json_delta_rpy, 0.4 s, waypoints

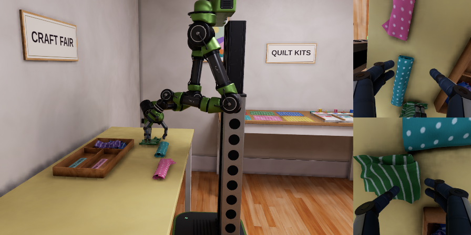R 404 -86 845, 3 -9 -100, 1 100 -8, 51, tips 0 -35 145, 12 33 146, -12 34 146. L 324 176 927, 0 0 -100, 99 12 0, 73, tips 0 46 146, 12 -44 146, -12 -44 146. Base. Camera 128 1750 1326, 5 -98 -18, -100 -5 1

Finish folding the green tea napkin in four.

{"right": {"position": {"x": -0.5, "y": 4.9, "z": -28.4}, "rotation": {"roll": 0.3, "pitch": 0.0, "yaw": 0.0}, "thumb": {"thumb_x": 0.0, "thumb_y": -0.3, "thumb_z": 0.0}, "index": {"index_x": 0.0, "index_y": 0.4, "index_z": 0.1}, "middle": {"middle_x": 0.0, "middle_y": -0.1, "middle_z": 0.1}}, "left": {"position": {"x": 0.0, "y": -0.1, "z": 0.0}, "thumb": {"thumb_x": 0.0, "thumb_y": 0.3, "thumb_z": 0.0}, "index": {"index_x": 0.0, "index_y": -0.4, "index_z": 0.0}, "middle": {"middle_x": 0.0, "middle_y": -0.1, "middle_z": -0.1}}, "base": {"forward": -0.1, "left": 0.0, "turn_left": 0.0}}
